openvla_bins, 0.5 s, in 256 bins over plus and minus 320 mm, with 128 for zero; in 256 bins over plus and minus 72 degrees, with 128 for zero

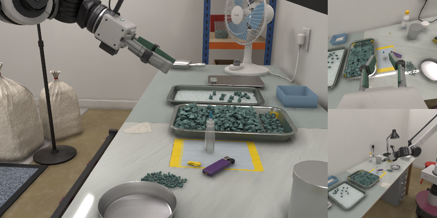R 7 -96 678, 84 54 4, -16 31 -94, 41. Base. Camera 1074, -1 -95 -32

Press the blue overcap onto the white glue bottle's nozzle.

done
